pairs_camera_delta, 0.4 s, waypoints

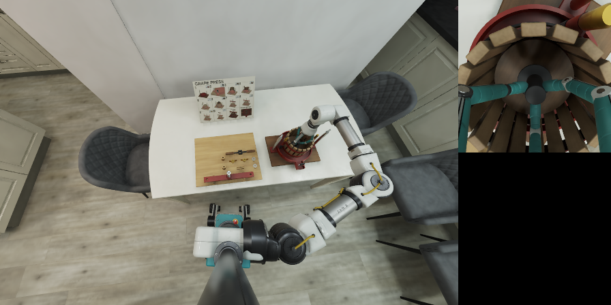R 445 -69 995, 1 40 92, 9 91 -40, 21, tips 0 -16 198, 15 9 199, -14 9 198. Base. Camera 1773, -1 -39 -92

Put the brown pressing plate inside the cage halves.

position x=+0 y=+0 z=+0 rotation rx=+0.9 ry=+0.0 rz=-0.2 grip=+5 thumb thumb_x=+0 thumb_y=-3 thumb_z=+0 index index_x=+2 index_y=+2 index_z=+0 middle middle_x=-2 middle_y=+2 middle_z=+0 | base forward=+0 left=+0 turn_left=+0.0
